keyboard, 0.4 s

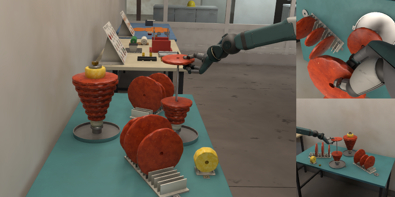R 164 306 1441, -82 -4 57, 8 98 20, 7, tips 18 37 124, 21 59 126, 5 58 124. Base. Camera 665, 1 31 95, 100 -2 0

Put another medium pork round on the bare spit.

> f5 i1 q1 l1 x7 thumb -1 0 0 index 0 1 1
